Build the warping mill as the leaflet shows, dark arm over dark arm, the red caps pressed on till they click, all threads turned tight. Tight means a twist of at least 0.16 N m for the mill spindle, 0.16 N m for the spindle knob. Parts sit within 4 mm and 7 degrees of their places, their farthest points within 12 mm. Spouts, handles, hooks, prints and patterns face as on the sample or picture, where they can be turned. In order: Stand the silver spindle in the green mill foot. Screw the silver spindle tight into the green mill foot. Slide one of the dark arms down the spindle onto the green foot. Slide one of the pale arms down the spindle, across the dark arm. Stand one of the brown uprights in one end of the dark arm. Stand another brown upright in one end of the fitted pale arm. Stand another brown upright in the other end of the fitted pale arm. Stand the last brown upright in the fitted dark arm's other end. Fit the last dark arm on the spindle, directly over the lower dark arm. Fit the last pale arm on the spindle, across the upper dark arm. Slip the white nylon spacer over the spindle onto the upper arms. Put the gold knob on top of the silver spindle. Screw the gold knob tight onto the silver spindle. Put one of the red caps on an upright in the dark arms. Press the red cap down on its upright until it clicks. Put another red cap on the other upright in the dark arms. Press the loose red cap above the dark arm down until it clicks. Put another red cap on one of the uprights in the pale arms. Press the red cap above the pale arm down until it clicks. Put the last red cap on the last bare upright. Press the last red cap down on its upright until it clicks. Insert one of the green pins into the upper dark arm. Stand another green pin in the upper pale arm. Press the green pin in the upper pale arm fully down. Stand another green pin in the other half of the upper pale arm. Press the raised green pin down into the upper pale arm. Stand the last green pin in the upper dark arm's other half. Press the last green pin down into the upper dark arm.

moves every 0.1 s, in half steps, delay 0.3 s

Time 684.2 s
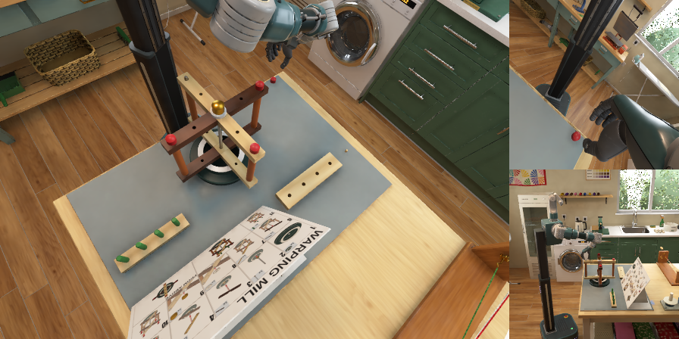C565 R533655427499600500423499563034t515522624i521571626m504571626r487572622l473573610e502573364

hold
hold
hold
R500510504498498500500
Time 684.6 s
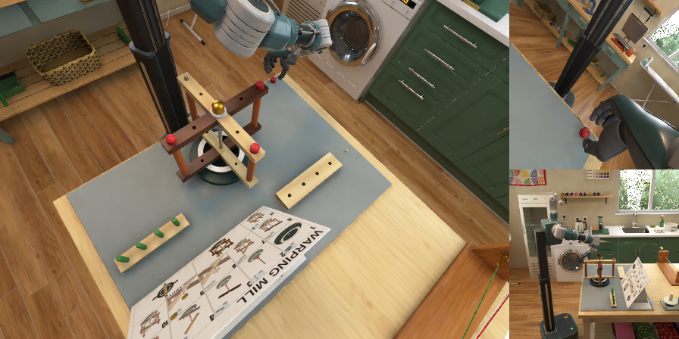C565 R533666428500600500419499558034t515522624i521571626m504571626r487572622l473573610e502580370

R500522504
R498524504
R498520502
R498516502
